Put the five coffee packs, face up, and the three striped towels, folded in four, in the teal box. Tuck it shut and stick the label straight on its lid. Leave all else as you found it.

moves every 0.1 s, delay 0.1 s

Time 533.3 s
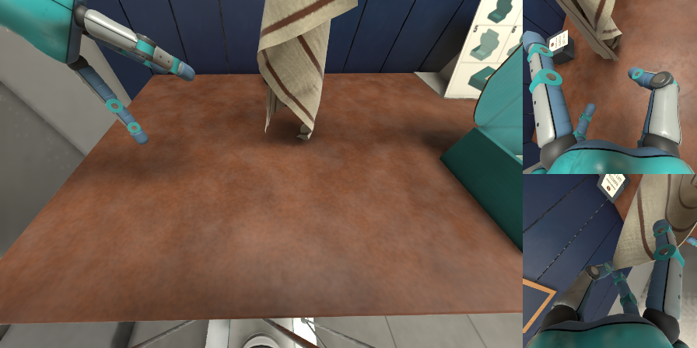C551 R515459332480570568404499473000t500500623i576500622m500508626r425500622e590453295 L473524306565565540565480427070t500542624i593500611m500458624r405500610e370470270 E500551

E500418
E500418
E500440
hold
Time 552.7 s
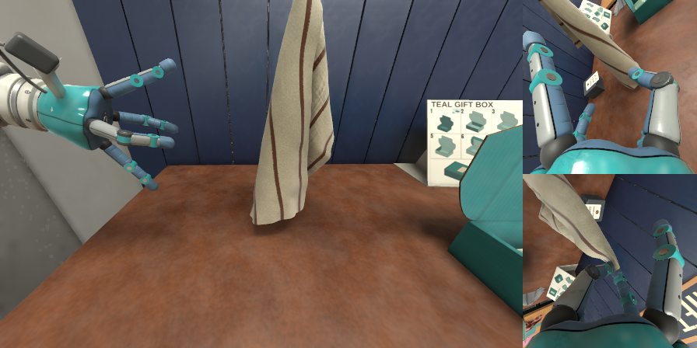C528 R518469330499570571526431568000t500501623i576500622m500509626r425500622e590442286 L465520316589533531533500406070t500542624i593500611m500458624r405500610e367465262 E500528

R502499494500491500500 L502497502
R502499494500491499500 L502496502500502500500
R501498494500490499500 L501496502
R501498494500490500500 L501496502500501500500
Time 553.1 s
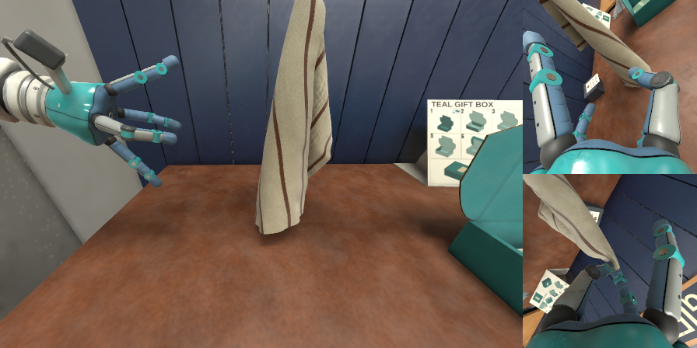C528 R518469328489570570515431571000t500501623i576500622m500509626r425500622e596443285 L466519317590533528530500405070t500542624i593500611m500458624r405500610e369463264 E500528

R502499494500491500500 L502497502500502500500
R502499494500491500500 L502497502500502499500
R501499494500491500500 L502496503501502499500
R501499494500490500500 L501497502
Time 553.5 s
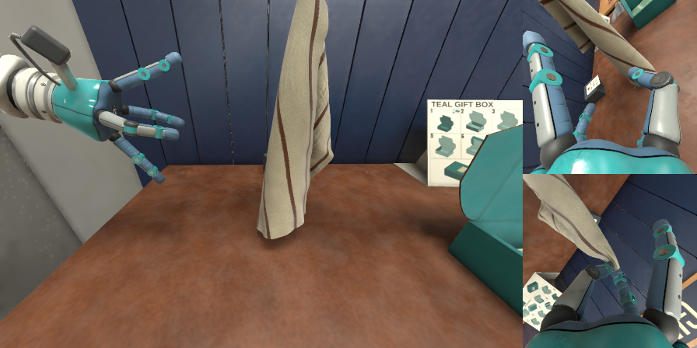C528 R519469326479570568505431572000t500501623i576500622m500509626r425500622e601445283 L467518318591532526527500404070t500542624i593500611m500458624r405500610e370462266 E500528

R502498494500490500500 L501497502500501500500
R502499494500491500500 L502496502500502500500
R501499494500491500500 L502496503
R501498494500490500500 L502497503500502499500
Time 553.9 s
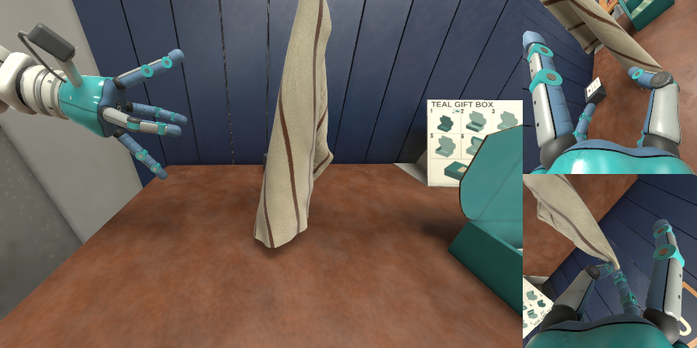C528 R519469324469570564494431572000t500501623i576500622m500509626r425500622e606447281 L467517320592532524525500403070t500542624i593500611m500458624r405500610e372460267 E500528

R502499494500490500500 L501497502
R502499494500491500500 L502496502500502500500
R501499494500491500500 L502496502e506494505
R501498494500491500500 L501496502501501500500e506494505
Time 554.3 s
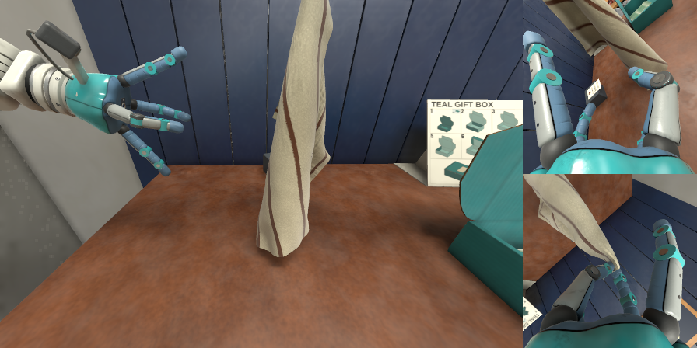C528 R520469321460570559484431571000t500501623i576500622m500509626r425500622e610450280 L468516321592532521522499403070t500542624i593500611m500458624r405500610e374459269 E500528

R501498495500492500500 L501497502501502499500
R501499496500493500500 L501497502
R501499496500494499500
R500498497500496500500 L501498500500501500500
